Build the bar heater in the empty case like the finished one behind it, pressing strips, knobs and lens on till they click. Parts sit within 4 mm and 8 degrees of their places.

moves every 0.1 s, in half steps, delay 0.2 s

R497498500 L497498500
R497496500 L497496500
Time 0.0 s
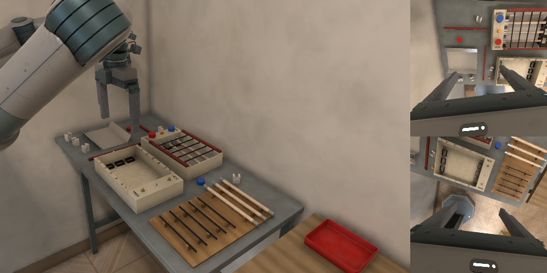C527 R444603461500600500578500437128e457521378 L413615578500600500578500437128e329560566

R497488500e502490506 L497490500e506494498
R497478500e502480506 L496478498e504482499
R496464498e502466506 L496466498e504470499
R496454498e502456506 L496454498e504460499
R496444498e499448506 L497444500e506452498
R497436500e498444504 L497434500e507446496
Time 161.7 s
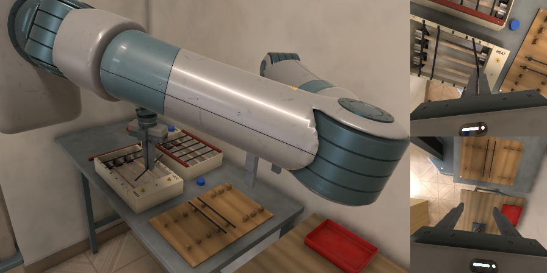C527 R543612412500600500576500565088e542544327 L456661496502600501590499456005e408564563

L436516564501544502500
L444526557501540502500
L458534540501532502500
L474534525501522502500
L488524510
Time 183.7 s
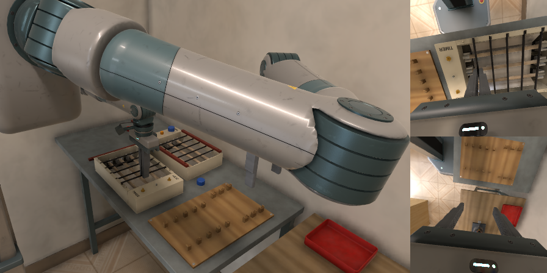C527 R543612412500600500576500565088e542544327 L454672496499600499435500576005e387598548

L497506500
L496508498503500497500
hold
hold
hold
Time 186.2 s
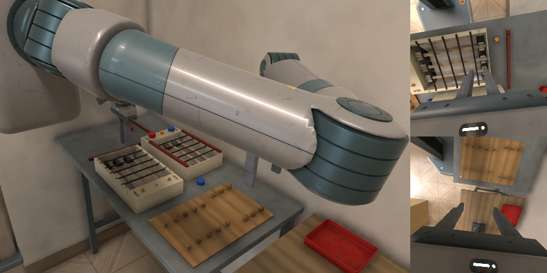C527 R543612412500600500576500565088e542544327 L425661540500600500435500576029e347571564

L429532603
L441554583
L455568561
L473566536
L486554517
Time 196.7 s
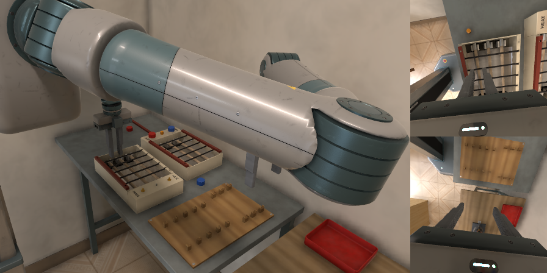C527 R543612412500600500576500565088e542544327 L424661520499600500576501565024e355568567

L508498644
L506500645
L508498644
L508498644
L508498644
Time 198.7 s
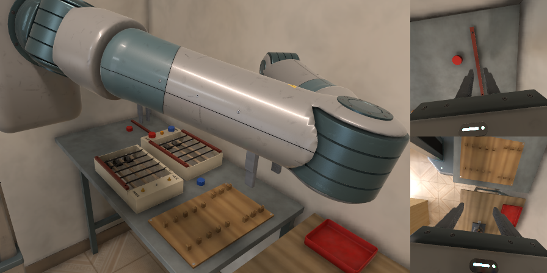C527 R543612412500600500576500565088e542543327 L431677623500600500575500566030e380569567

hold
hold
L500510497
L500524497
L499534496
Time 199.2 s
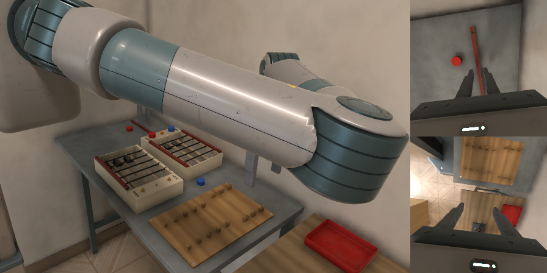C527 R543612412500600500576500565088e542543327 L431678623500600500575500566030e380570567

L497536497
L497532497
L497526497
L500516497
L497508497
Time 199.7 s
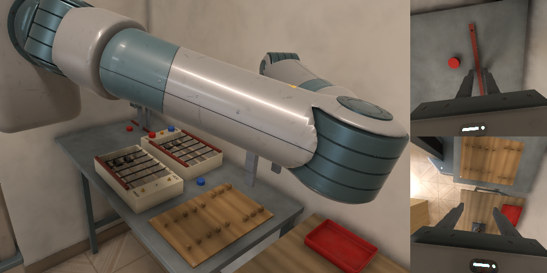C527 R543612412500600500576500565088e542543327 L431685623500600500575500566030e385574564

hold
L497498497500500500470
hold
hold
hold
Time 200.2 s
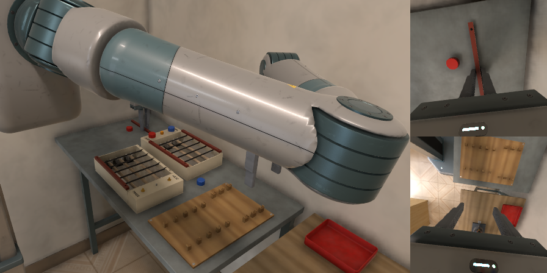C527 R543612412500600500576500565088e542543327 L431686622500600500575500566011e386575564

L499494498
L499480498
L499460498
L497432497
L498408491
L506396469e434430534
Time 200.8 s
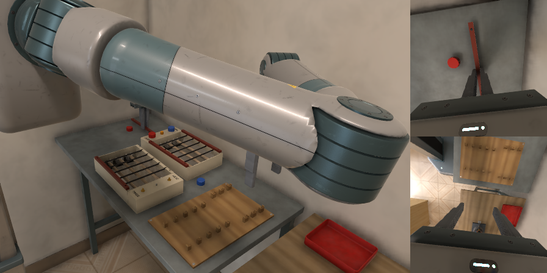C527 R543612412500600500576500565088e542543327 L431681623500600500575500566011e382572566

L513398440
L523420408
L528442386
L533468374
L536484368497502500500
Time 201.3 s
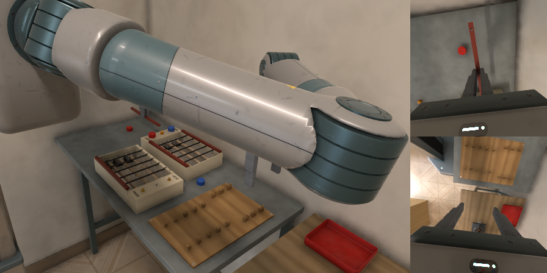C527 R543612412500600500576500565088e542544327 L434663610500600501575499566011e367559571

L538494367
L537498366
L537498366
L537498366
L535498367
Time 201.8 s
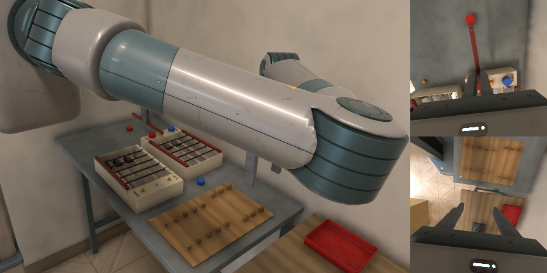C527 R543612412500600500576500565088e542544327 L442661583500600501575500566011e364559571

L535498367
L535498370e545520494
L536498368
L535500370
L535502370
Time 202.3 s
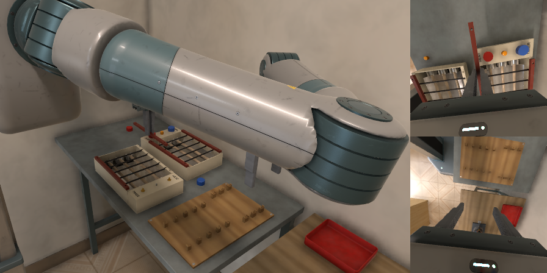C527 R543612412500600500576500565088e542544327 L450661556500600500575500566011e371563570

L533508377
L530516389
L520522418
L512524449
L502518475
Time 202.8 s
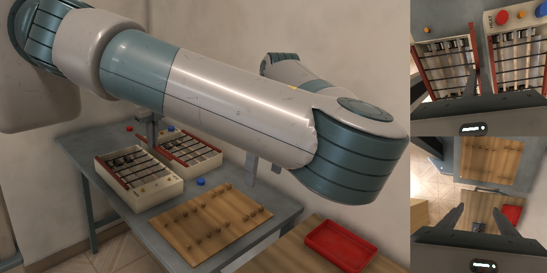C527 R543612412500600500576500565088e542544327 L456663531500600500575500566011e383571566

L500510490
hold
L498500501500502500500
hold
hold
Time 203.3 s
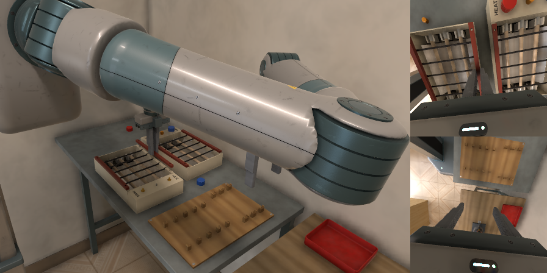C527 R543612412500600500576500565088e542544327 L457666528500600500575500566011e385573565

hold
L497506500
L496516501
L496520501
L497520500
L499516498
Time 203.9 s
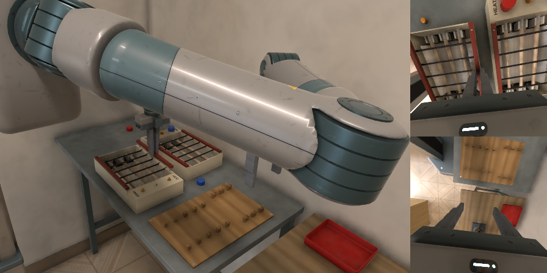C527 R543612412500600500576500565088e542544327 L457667528500600500576500565011e385574565

L499516498
hold
hold
hold
L498506501
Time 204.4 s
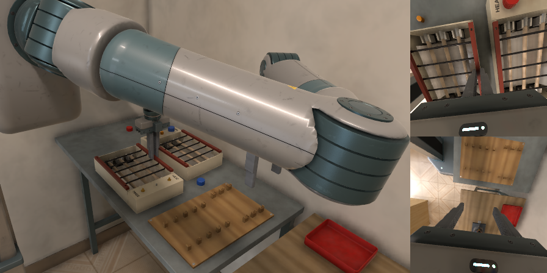C527 R543612412500600500576500565088e542544327 L457671528500600500576500565011e385575564

L498510501
L497516500
L497520500
L497522500
L497524500
hold
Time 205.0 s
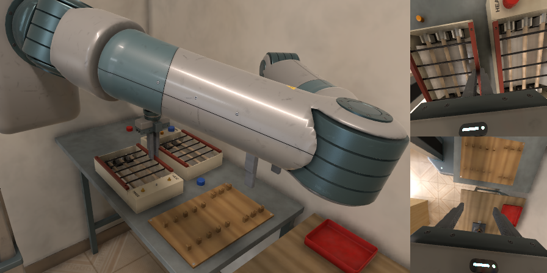C527 R543612412500600500576500565088e542544327 L457671528500600500576500565011e385576564

hold
L498514501
L498506501
L498500501
L500496500
L500494500
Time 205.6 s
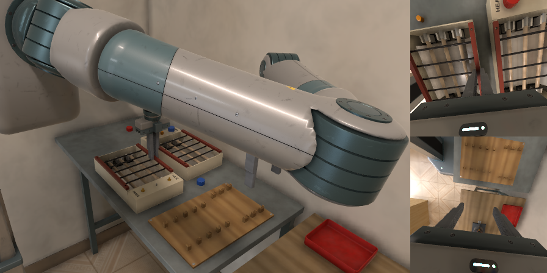C527 R543612412500600500576500565088e542544327 L457671528500600500576500565011e385576564

hold
hold
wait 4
L500494500500500500513
hold
hold
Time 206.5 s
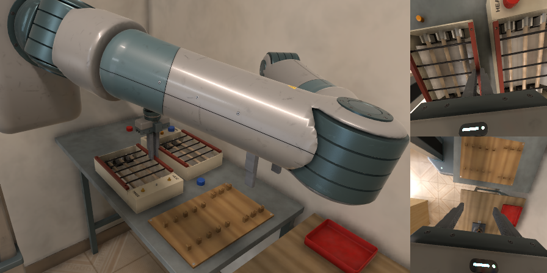C527 R543612412500600500576500565088e542544327 L457671528500600500576500565011e385576564

hold
L496490501
L494472502e500480510
L485456523500498500503
L469450554500496500500
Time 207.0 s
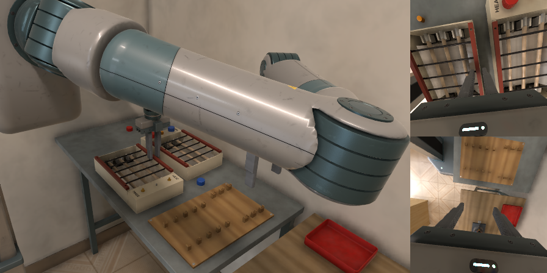C527 R543612412500600500576500565088e542544327 L457668528500600500576500565024e385575564

L454458588500494500503
L441472611500494500500
L433486623500494500503
L433494629500494500500
L433496629500494500503
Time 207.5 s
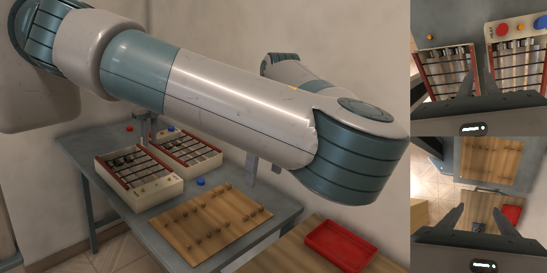C527 R543612412500600500576500565088e542544327 L449661545500600500573500568033e372565569

L433498629500494500500
L434498627502494499503e441466505
L433498629502494499500
L434498627502494499503
L431500627500494500500
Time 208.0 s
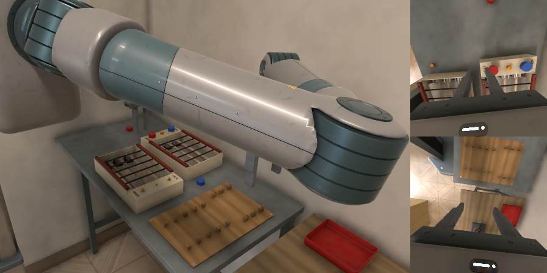C527 R543612412500600500576500565088e542543327 L434661575500600500570500571042e358558571

L434500627500494500504
L434500627500492500500
L433506626503492500504
L433516623503492500500
L441532611503494500500
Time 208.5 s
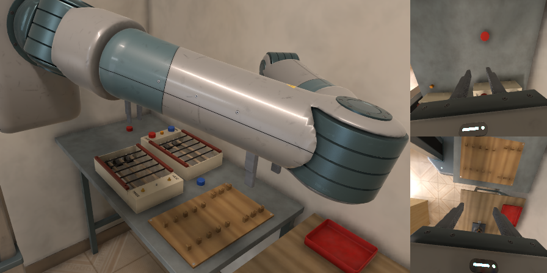C527 R543612412500600500576500565088e542544327 L420662603500600499566501575050e352556571

L453552594503494500500
L465562568
L479560538503496500500
L491542518
L497522503
